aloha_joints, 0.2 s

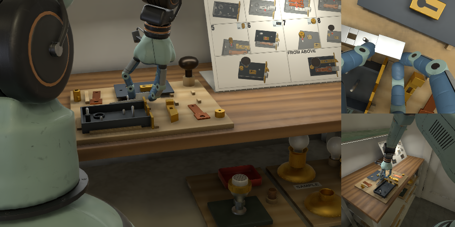R joints 11 39 93 18 39 56, 538 -62 41, 8 15 -98, 17 -98 -14, 23, tips 0 -42 148, 9 4 147, -6 3 146. Torso joints 274. Base. Camera -511 -247 424, 92 12 -38, 12 -99 -3
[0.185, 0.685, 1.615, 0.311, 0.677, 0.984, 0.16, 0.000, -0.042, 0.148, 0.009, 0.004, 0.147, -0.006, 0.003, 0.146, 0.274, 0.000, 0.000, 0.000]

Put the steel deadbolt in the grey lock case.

[0.184, 0.700, 1.612, 0.318, 0.666, 0.977, 0.06, 0.000, -0.033, 0.146, 0.004, -0.009, 0.141, -0.005, 0.003, 0.145, 0.274, 0.000, 0.000, 0.000]
